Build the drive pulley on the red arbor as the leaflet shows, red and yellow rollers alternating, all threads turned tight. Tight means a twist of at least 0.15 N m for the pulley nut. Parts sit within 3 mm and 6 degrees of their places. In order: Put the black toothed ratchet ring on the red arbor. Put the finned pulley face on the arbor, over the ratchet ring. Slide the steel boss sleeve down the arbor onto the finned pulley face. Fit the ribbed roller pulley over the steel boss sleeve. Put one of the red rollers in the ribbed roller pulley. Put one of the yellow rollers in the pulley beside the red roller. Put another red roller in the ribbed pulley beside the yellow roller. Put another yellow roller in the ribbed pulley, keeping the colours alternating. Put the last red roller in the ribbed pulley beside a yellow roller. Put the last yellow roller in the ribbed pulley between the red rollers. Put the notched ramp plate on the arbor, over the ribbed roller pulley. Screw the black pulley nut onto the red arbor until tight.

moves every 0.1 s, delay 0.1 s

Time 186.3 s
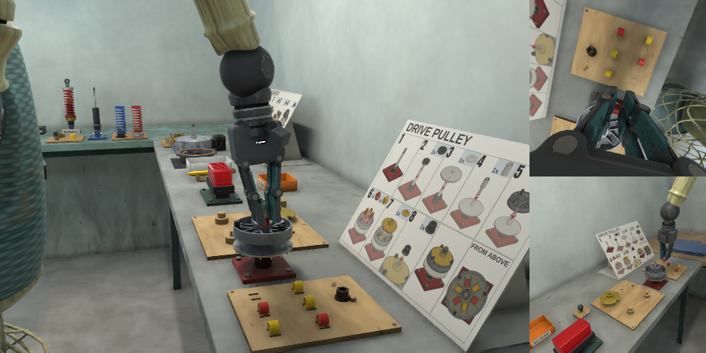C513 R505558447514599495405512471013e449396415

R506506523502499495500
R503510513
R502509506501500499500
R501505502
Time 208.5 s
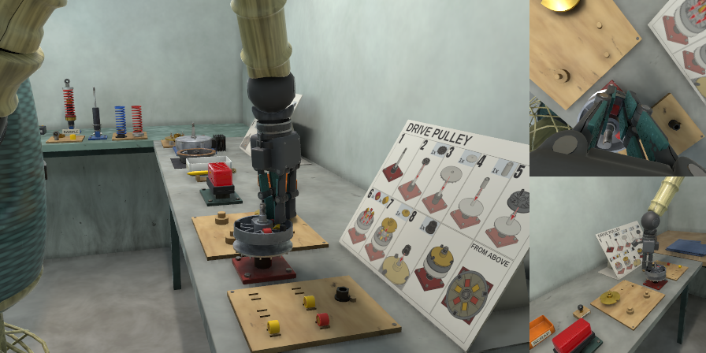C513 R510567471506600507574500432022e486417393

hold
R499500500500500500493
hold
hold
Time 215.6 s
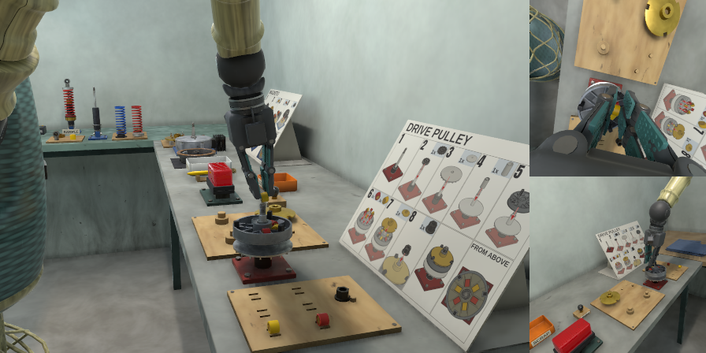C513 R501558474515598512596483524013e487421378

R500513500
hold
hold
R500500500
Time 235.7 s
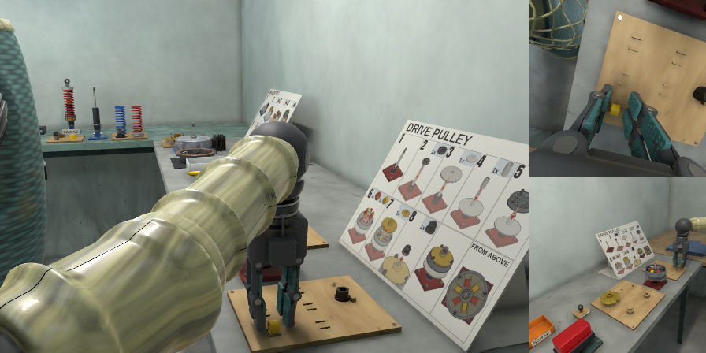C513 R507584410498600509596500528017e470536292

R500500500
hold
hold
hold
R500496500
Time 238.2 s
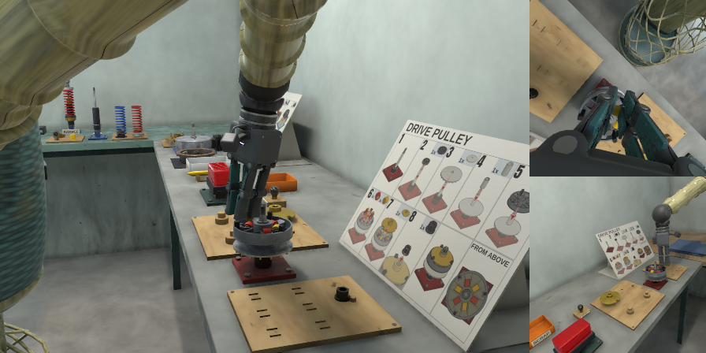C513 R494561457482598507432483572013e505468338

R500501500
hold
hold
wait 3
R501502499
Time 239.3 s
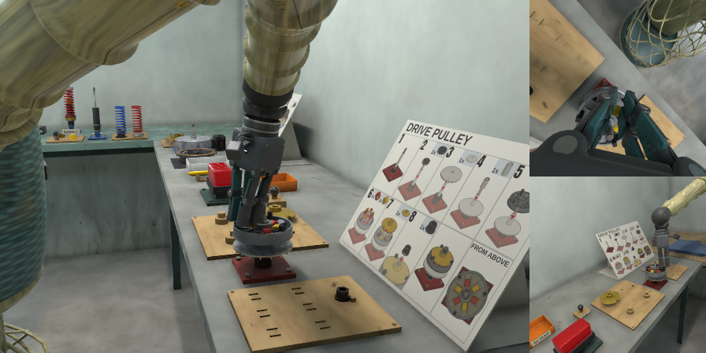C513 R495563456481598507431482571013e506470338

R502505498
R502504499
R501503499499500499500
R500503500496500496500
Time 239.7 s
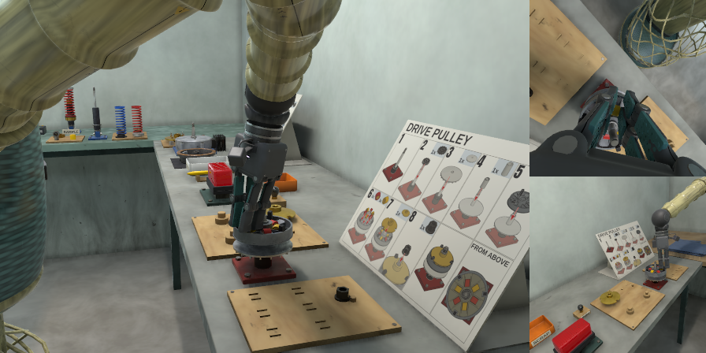C513 R496565455482598506431483571013e506471337

R499502502493499493500
R498501503491499492500
R498501503492500492500e506482526
R498501502496500495500
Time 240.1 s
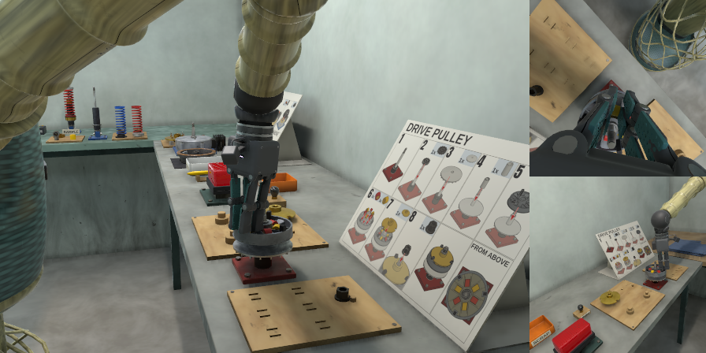C513 R496566456493600495430499571013e508462348

hold
hold
R500500500
hold
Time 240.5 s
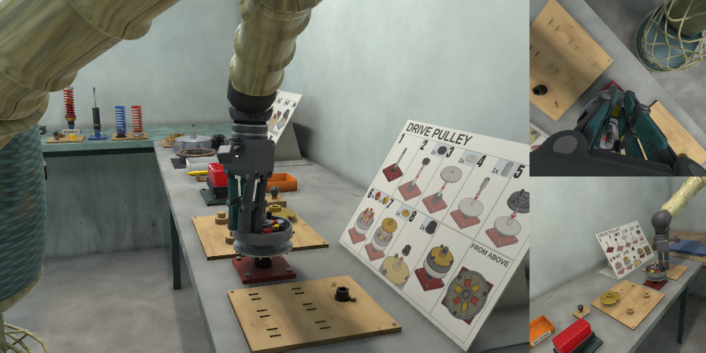C513 R495566456494600494430500571013e508462349

hold
R500500500500500500510
hold
hold
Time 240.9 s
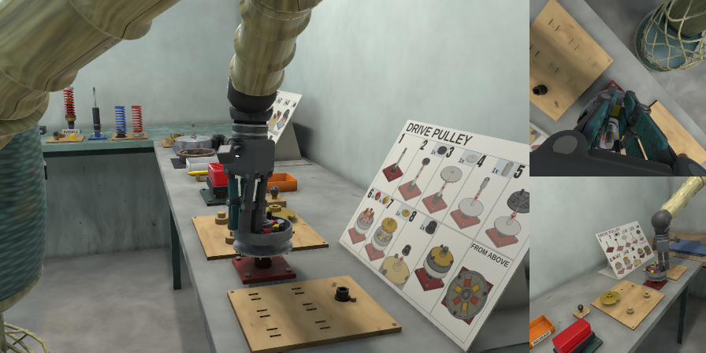C513 R495566456494600494430500571022e508462349

hold
hold
R500501501500500500493
hold
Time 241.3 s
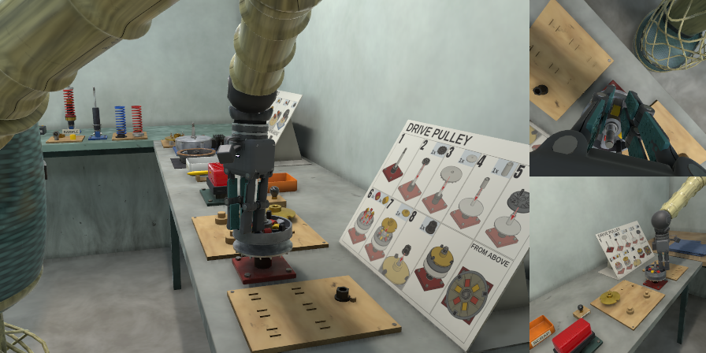C513 R495566456495600494430500571021e508462349

hold
R500500500
hold
hold
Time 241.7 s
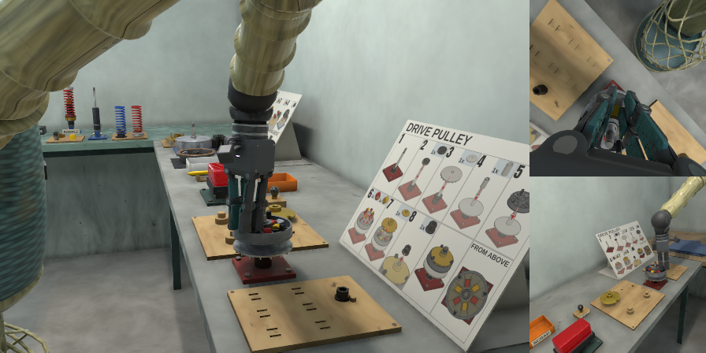C513 R495566456494600494430500571016e508462349

hold
hold
hold
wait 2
R500495500
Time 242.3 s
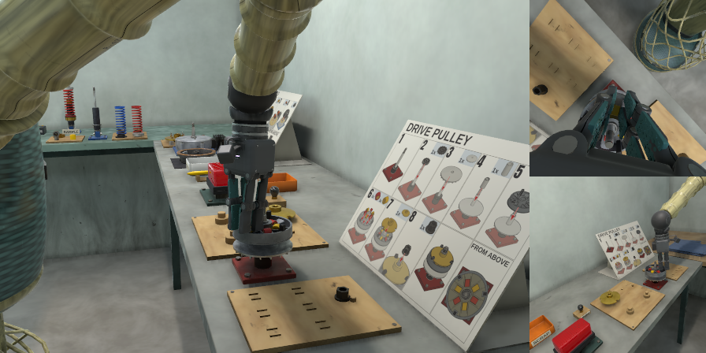C513 R495566456494600494430500571016e508462349

R500488500
R499477501
R500470504500499500500
R502471512
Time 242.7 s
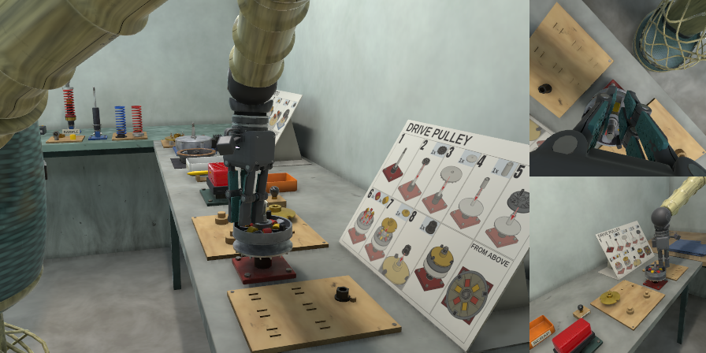C513 R495559456495600495430500571015e505458347

R504477521500498500531
R507488532500497500500
R508499541501496499500e514490542
R509507546501495499500e516494548
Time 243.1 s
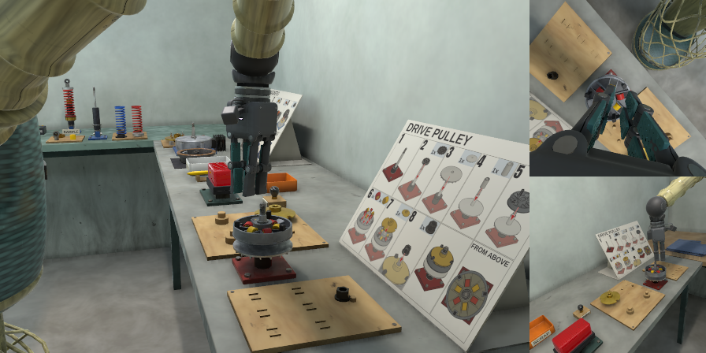C513 R497551467495600495427500568041e508452360

R509512547501495499500e516497551
R509514547502496499500
R509516546502496499500
R509518547502496499500
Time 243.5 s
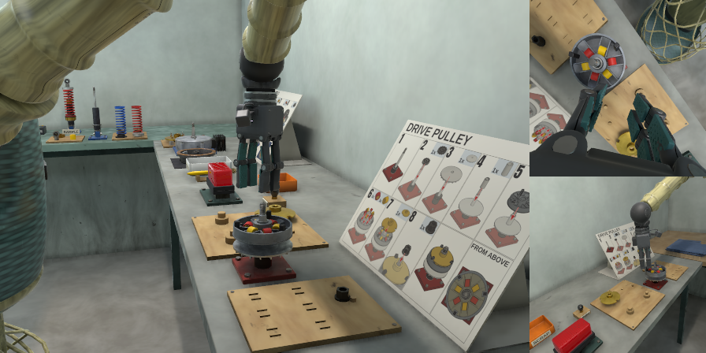C513 R501557490497600496422500563046e514451383

R509518547502495499500
R509518546502495498500e510511545
R509518546502496498500
R509518546502496499500
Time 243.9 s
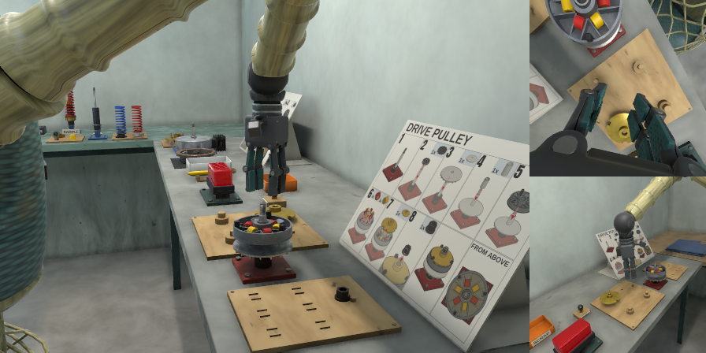C513 R504564508498600497418500558046e517455405

R509518545502495499500
R508517541503496499500
R507514535503497499500e504514530
R505509524502497499500e503511520
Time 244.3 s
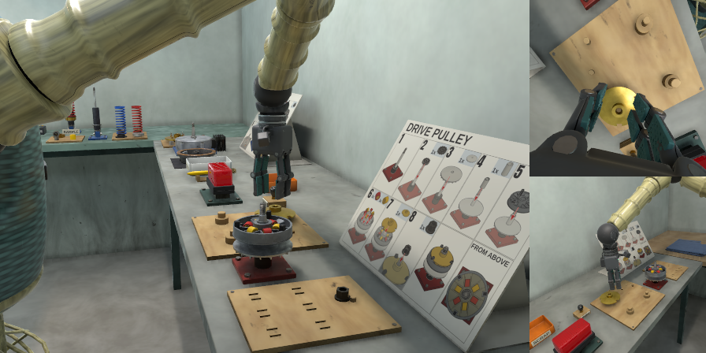C513 R508571527499600499415500553046e519461422

R503506514e501507513
R502503507e500503506
Re500501502
hold
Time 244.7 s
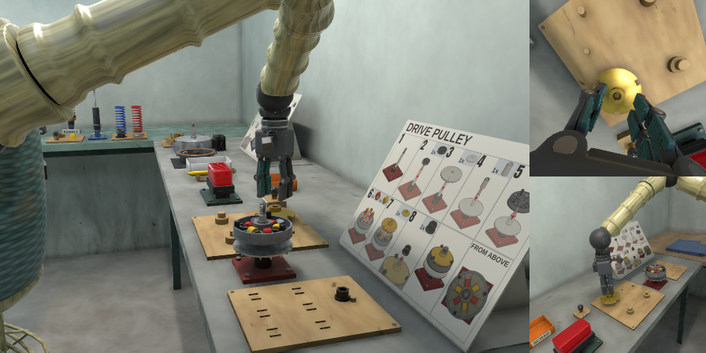C513 R509573533500600500414500551046e519462425

hold
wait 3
R500502499
R500505499
R500509499
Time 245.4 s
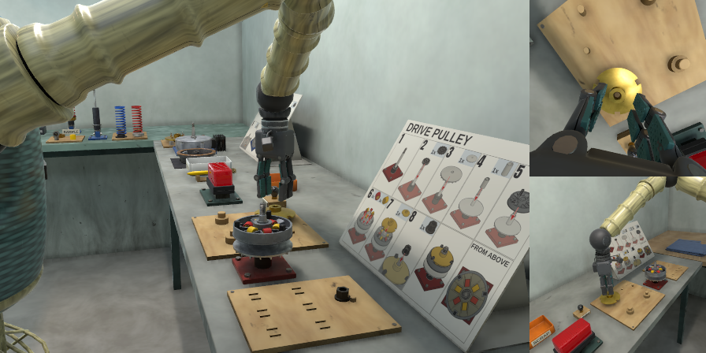C513 R509574532500600501414500551046e519463425

R500512498500499500500
R499512498
R499511499
R500508500e502506502
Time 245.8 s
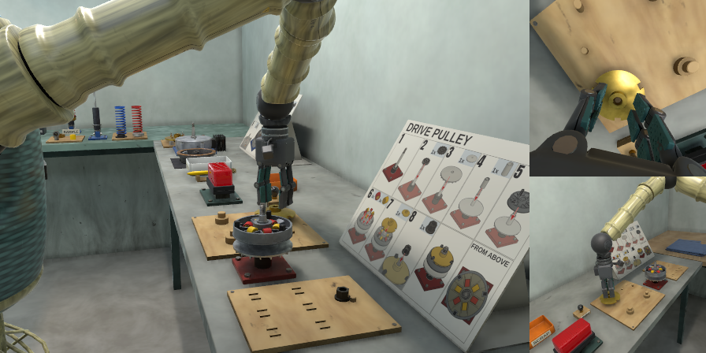C513 R509579532500600501413500550047e520465426

R500505500e502505501
R500502500e501502501
Re500500501
R500500500500500499473
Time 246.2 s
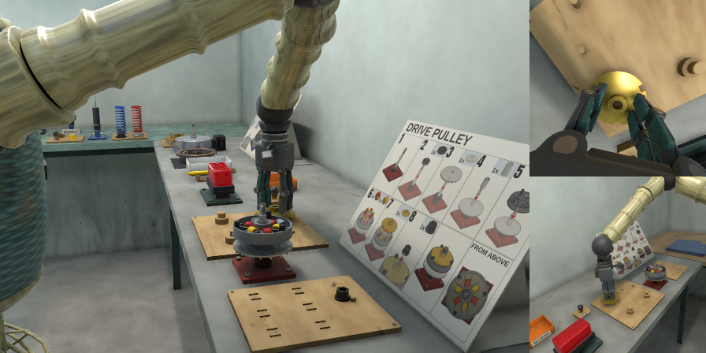C513 R509581532500600501413500550047e521466426

R500500500
hold
hold
hold
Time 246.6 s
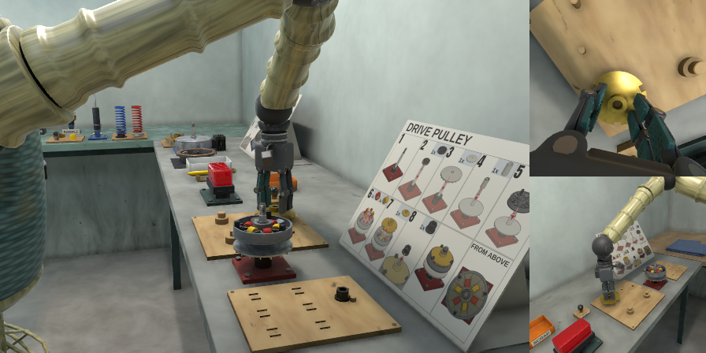C513 R509581532501600501413500550047e520466427

hold
hold
hold
hold
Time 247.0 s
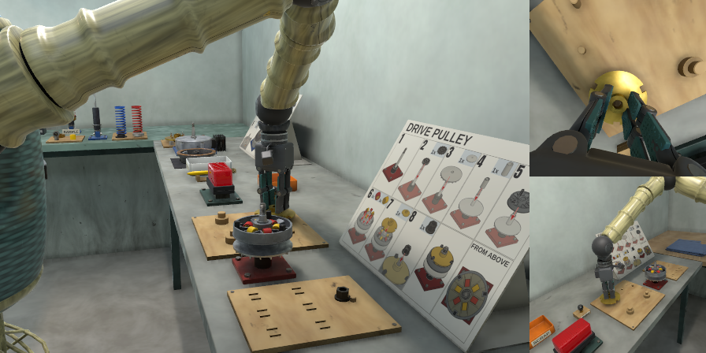C513 R509581532501600501413500550027e520466427

hold
R500496500500500500490
R500491500
R500484498
R499478494e498492488
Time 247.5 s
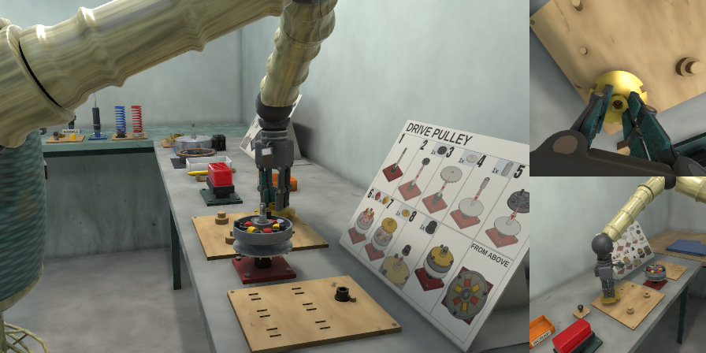C513 R509577531501600501413500550027e520464425

R498474485
R497476476
R496478466
R496481459499500501500
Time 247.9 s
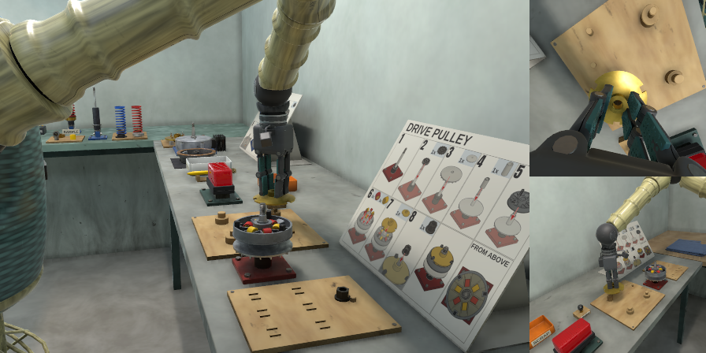C513 R508567521501600501413500550027e518458413

R496482455e497491453
R495482454e496494450
R494483454
R495483454
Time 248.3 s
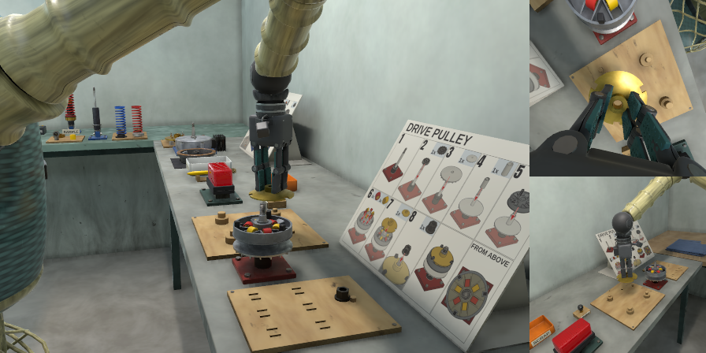C513 R506560501500600501413500550027e517454391

R495483454
R495483454e489501448
R495485453
R495488453
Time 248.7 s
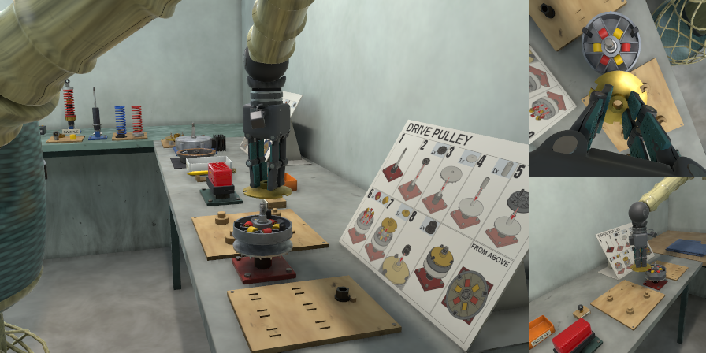C513 R504553481501600501413500550027e512454368

R496492458
R496494464
R497497474
R498498484e495509482
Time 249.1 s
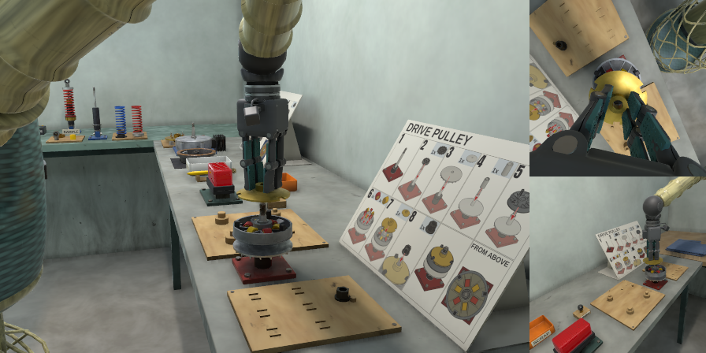C513 R503550465501600501413500550027e506457350

R500499493e499506491
hold
R500499501500499500500
hold
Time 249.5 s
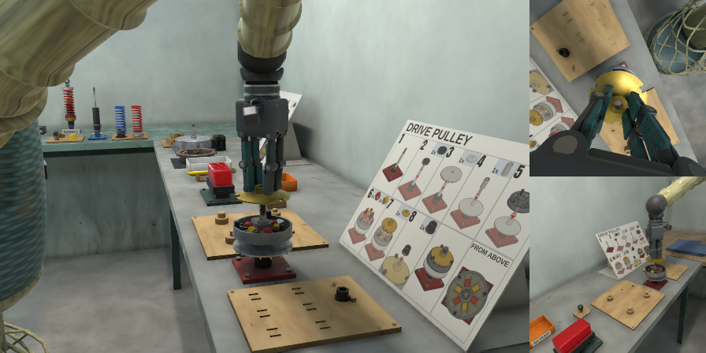C513 R503550463500600500413500549027e506459348

hold
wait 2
R500501500
R500503500500499500500
R499505501500498500500
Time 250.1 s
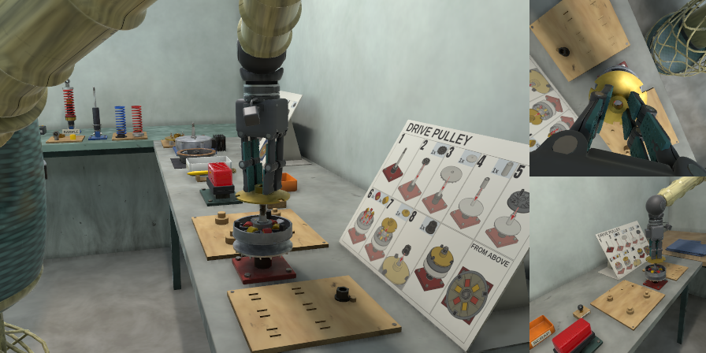C513 R503551463500600500413500549027e506459348

R499507502500497500500
R500510501500497500500
R500512501500498500500
R499512500
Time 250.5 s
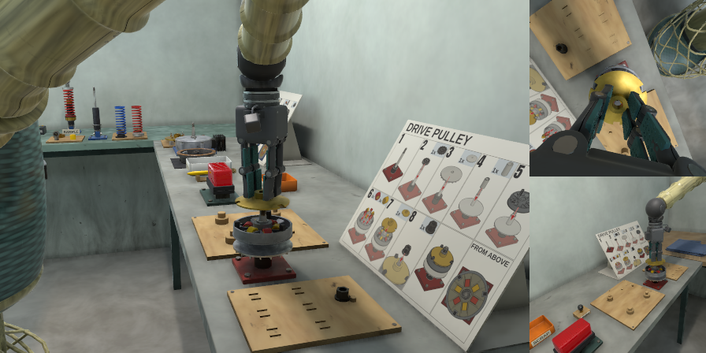C513 R503554464500600500411500545027e508460350

R499512500
R500513501
R500511501
R500509501
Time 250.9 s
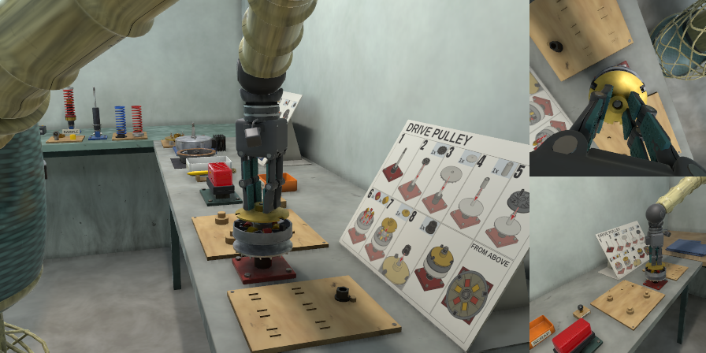C513 R503560464500600500411500545027e509461351

R500507501
R499507501
R500508501
hold
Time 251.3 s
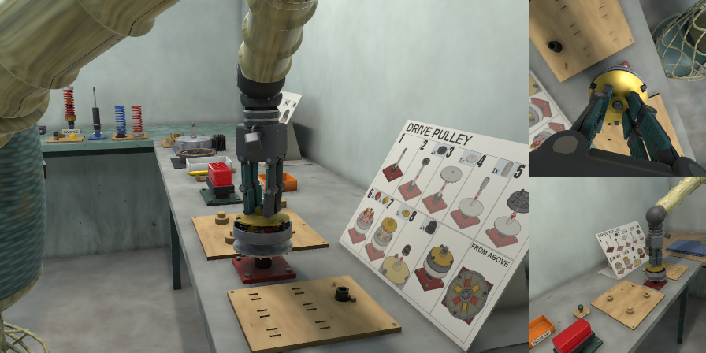C513 R503562464501600500411501545027e510462352

hold
hold
R499499502500500500517
hold
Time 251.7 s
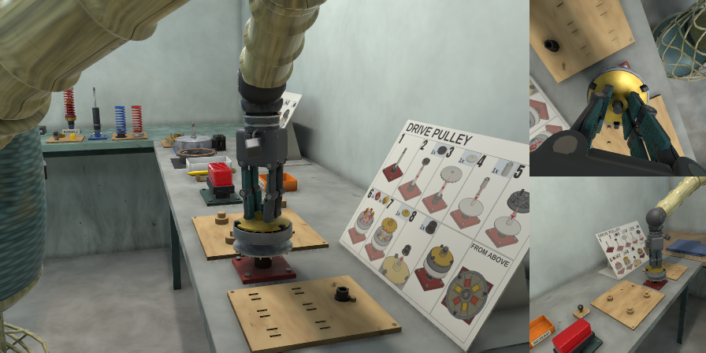C513 R503563464500600500411500545027e510462352

hold
R500500500
hold
hold
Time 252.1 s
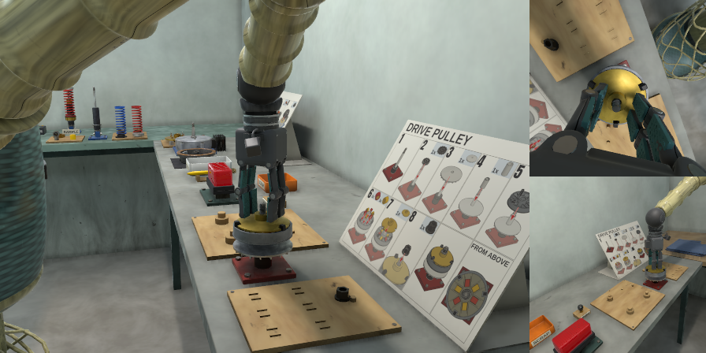C513 R503563464500600500411500545044e510462352

hold
R500495501
R500491500e498501496
R501485498
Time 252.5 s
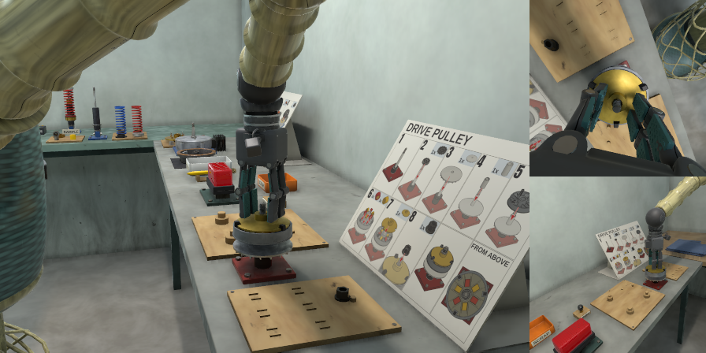C513 R503562464500600500411500545044e509462352

R504481495500501500500
R511482489500503500500
R518488483500505500492
R525500475500508500500
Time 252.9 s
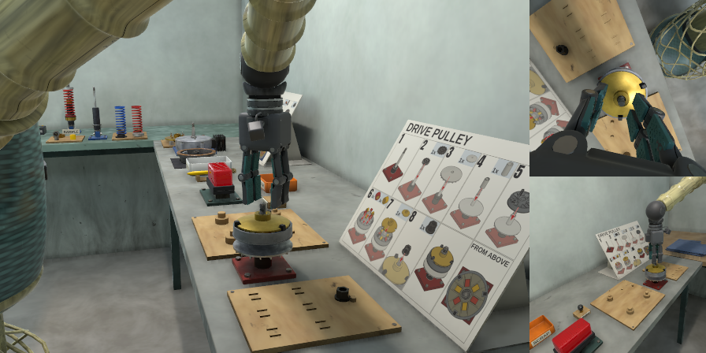C513 R507554459500600500413500549040e506462344

R530512470500509500500e493523470
R532521468500509500500e495528472
R531528469499509500500e496526476
R530531470499509500500
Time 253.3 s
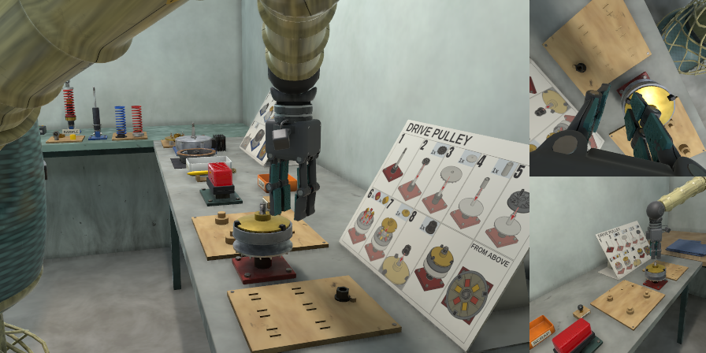C513 R520560448500600501419499559036e503473332

R529532471499508499500
R526529474500507499500
R521526478500507499500
R515518485499505499500
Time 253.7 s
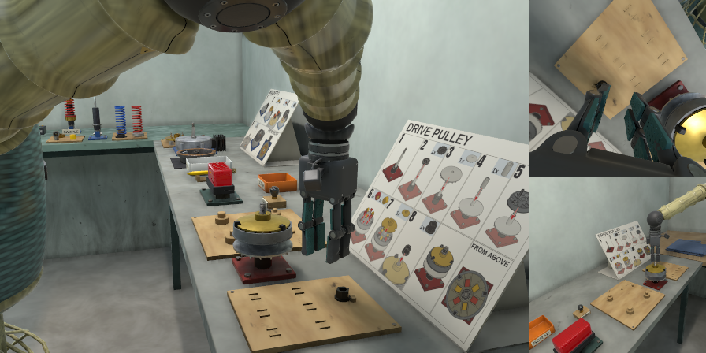C513 R532574436500600501427499568036e501482324

R509511491
R504504497500501500500e500506497
R500501499
hold
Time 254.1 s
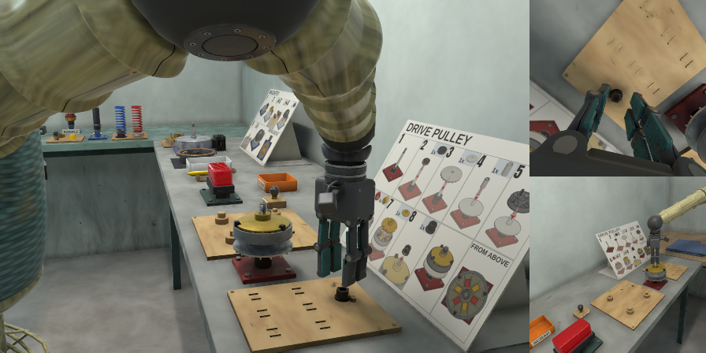C513 R536578433500600501430499571036e501484323

hold
hold
hold
hold
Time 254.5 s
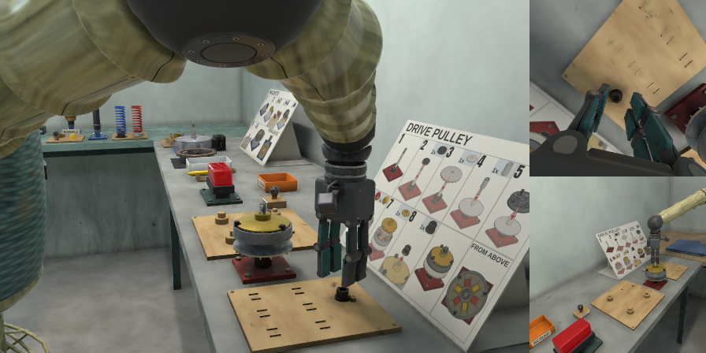C513 R535578433500600501430499571036e501484323

R501502501
R501504501
R501507500
R501509500
R500510500
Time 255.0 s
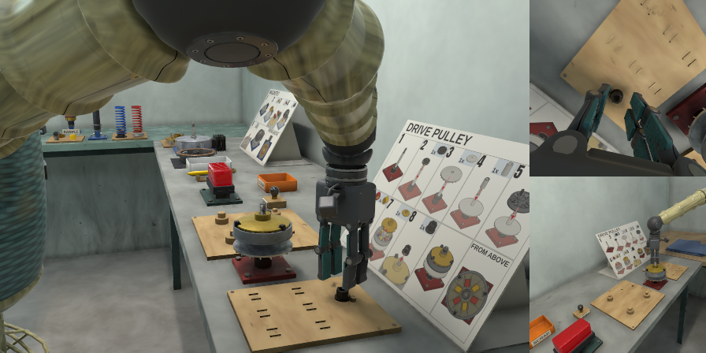C513 R536580433500600501430499571036e502484324

R500510500
R500507500
R500504500
R500502500
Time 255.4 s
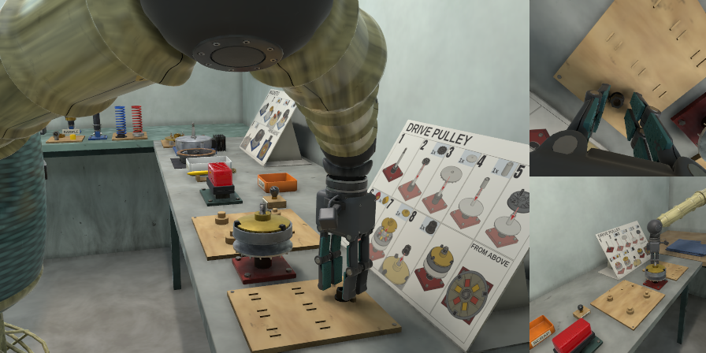C513 R536584433500600501430499571036e503485325

hold
R500500500500500499471
hold
hold
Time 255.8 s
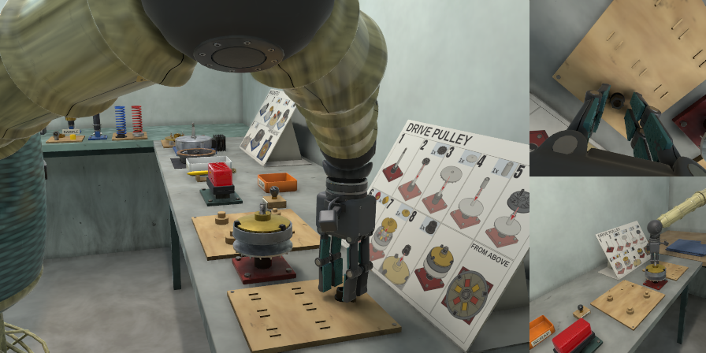C513 R536584433501600501430500571026e503485325

hold
hold
hold
R500496501
R499491501
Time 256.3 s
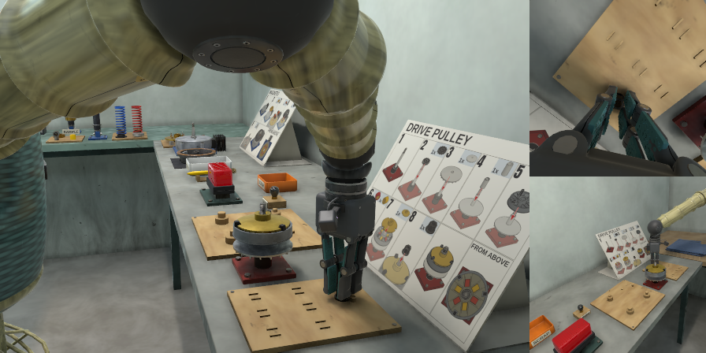C513 R536584433501600501430500571015e503485325

R497484503
R494478506
R488474512500499500500e499490504
R481472518499498501500e502487508
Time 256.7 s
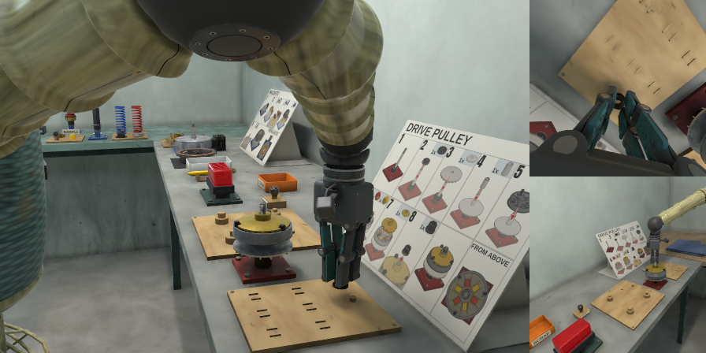C513 R534577435501600501430500571015e502482325

R476471524500498501500
R472473528500498500500
R470474529500497500500
R470474530500497501500e505476521
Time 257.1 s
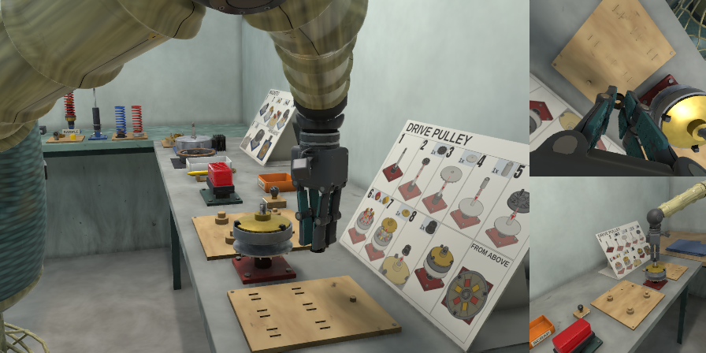C513 R521563447501600500427501568015e503472333

R470474530500498501500e505477522
R470476529500498500500e504476524
R473480527501498500500e503478524
R476485524501498501500e503482522
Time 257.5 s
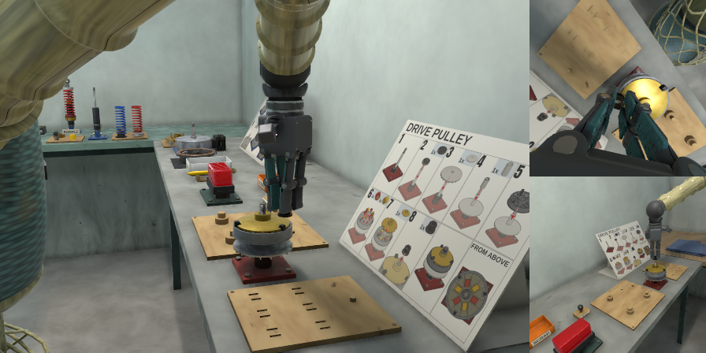C513 R510554457501600500425501566015e505461343

R483491518501498501500e503488517
R489496511e502493511
R494498505e501498505
hold
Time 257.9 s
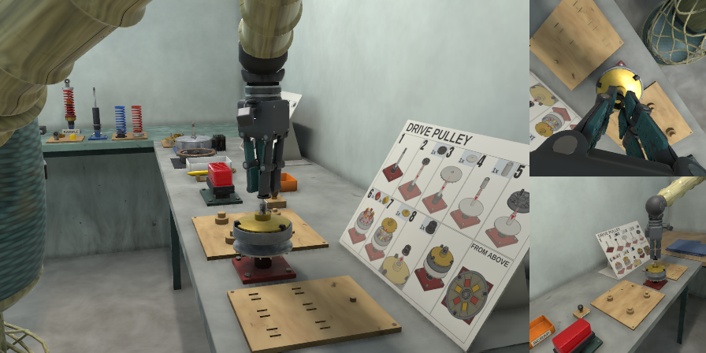C513 R502550464500600501423500564015e506457349

hold
hold
hold
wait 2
R500501500
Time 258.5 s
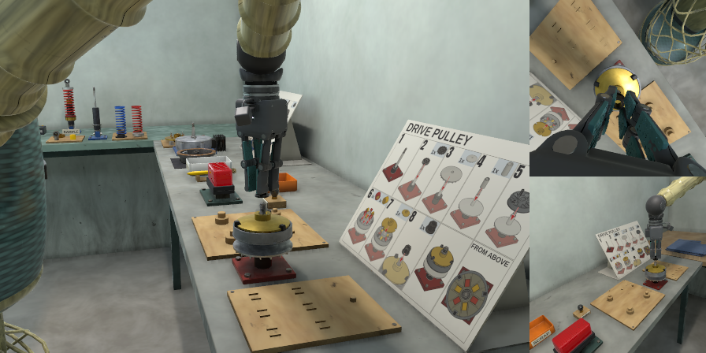C513 R502550464500600501423500564015e506458349

R500502500
R501504500500499500500
R501506500
R500508500
